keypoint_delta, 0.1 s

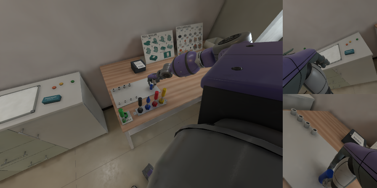R 80 541 543, 0 100 0, -65 0 76, 10, tips 15 28 124, 15 62 125, 6 44 73, -10 40 65. L -469 134 18, 0 100 0, 71 0 -71, 96, tips 15 12 123, 21 -106 124, 4 -106 125, -13 -107 122. Base. Head -45 50. Camera 579, 0 77 64, 100 0 0

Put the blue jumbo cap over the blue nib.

R500495500493501507507501491t502514496i502488496m500500497r500500497 B500500500
